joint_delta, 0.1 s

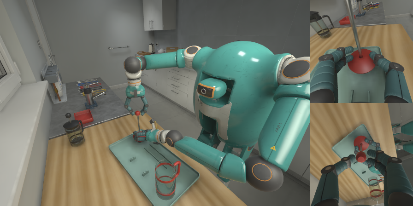R joints 72 61 -50 114 -93 100 87, 419 -198 185, 0 0 -100, -93 36 0, 28, tips 0 -23 145, 12 22 146, -12 22 147. L joints 52 22 -67 93 -142 19 -95, 417 -192 56, 28 -89 -35, -95 -22 -21, 38, tips 0 28 146, 12 -27 147, -12 -27 147. Torso joints 476. Base. Camera 645 387 546, -44 -78 -45, -86 50 -4

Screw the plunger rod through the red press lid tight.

R505501496498502498215499i500500500m500500500 L500499494491501504499485t500499500i500500500m500508499
